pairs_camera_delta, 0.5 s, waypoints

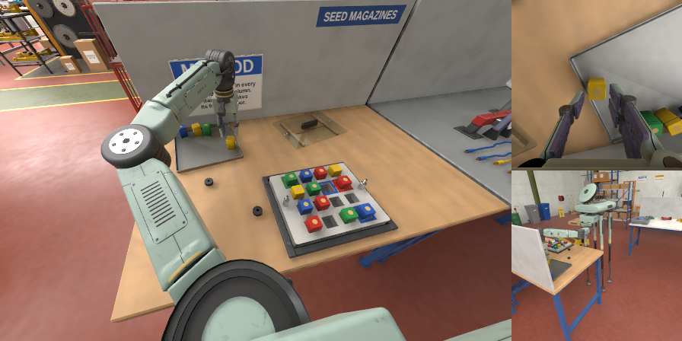R -107 -161 699, 0 68 74, -100 -5 4, 41. Base. Camera 497, 0 -68 -74

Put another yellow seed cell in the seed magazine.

position x=+0 y=+24 z=+26 rotation rx=-0.2 ry=-0.2 rz=+0.1 | base forward=+0 left=+0 turn_left=+0.0
